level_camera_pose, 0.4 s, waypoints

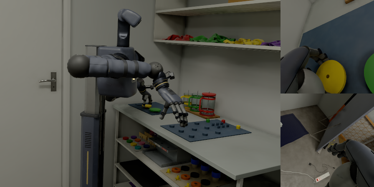R 154 325 1170, 0 100 0, 74 0 -67, 96, tips 15 -12 123, 21 106 124, 4 106 125, -13 107 122, -28 104 102. L 82 533 2323, 0 100 0, -54 0 -84, 72, tips 15 -4 125, 24 -90 126, 6 -90 125, -10 -40 59, -21 -40 53. Base. Camera 565, 1 19 98, 100 -5 0
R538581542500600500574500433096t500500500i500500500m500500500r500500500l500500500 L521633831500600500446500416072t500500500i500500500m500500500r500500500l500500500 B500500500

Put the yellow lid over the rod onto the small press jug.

R538581543500600500574500432096 L533623835500600500446500416057t500487500i499505501m500506499r499498497l500499499
